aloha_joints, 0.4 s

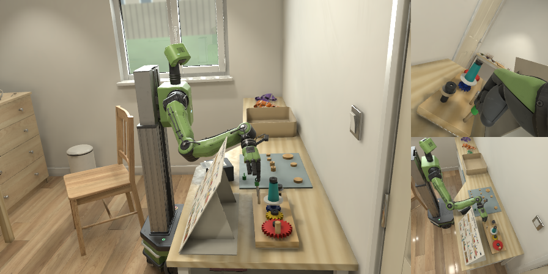R joints 27 57 83 -92 70, 483 -669 107, 11 -32 -94, 3 -94 33, 0, tips 21 44 80, 18 45 124, 6 44 74, -10 40 66. Torso joints 546. Base. Camera 441 -1955 737, -12 94 -32, 99 10 -6
[0.478, 0.994, 1.449, -1.611, 1.216, 0.00, 0.021, 0.044, 0.080, 0.018, 0.045, 0.124, 0.006, 0.044, 0.074, -0.010, 0.040, 0.066, 0.546, 0.000, 0.000, 0.000]

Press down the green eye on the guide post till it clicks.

[0.492, 0.995, 1.426, -1.596, 1.204, 0.00, 0.021, 0.044, 0.081, 0.017, 0.049, 0.125, 0.006, 0.044, 0.074, -0.010, 0.040, 0.067, 0.546, 0.000, 0.000, 0.000]
